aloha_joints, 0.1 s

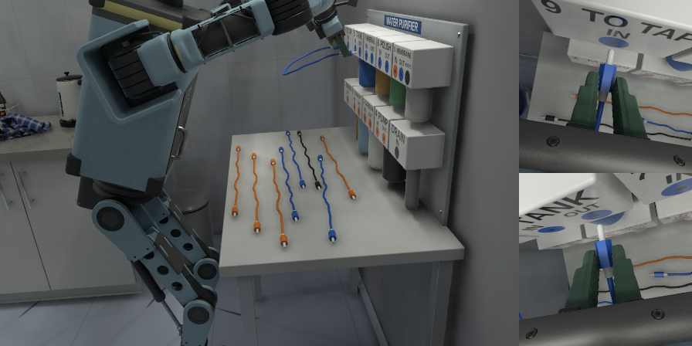R joints 129 0 -91 77 -97 68 -95, 557 136 345, 47 32 -83, 4 -94 -34, 15. L joints 134 59 -96 108 -98 80 -129, 554 306 346, 51 0 -86, 0 -100 0, 15. Torso joints 454. Base. Camera 305 -1186 529, -2 92 -39, 100 -1 -7
[2.342, 1.021, -1.676, 1.891, -1.707, 1.390, -2.260, 0.14, 2.246, 0.000, -1.589, 1.347, -1.692, 1.196, -1.666, 0.14, 0.454, 0.000, 0.000, 0.000]

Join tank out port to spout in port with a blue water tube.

[2.331, 1.003, -1.676, 1.858, -1.713, 1.381, -2.273, 0.00, 2.239, -0.011, -1.589, 1.307, -1.686, 1.190, -1.698, 0.00, 0.454, 0.000, 0.000, 0.000]
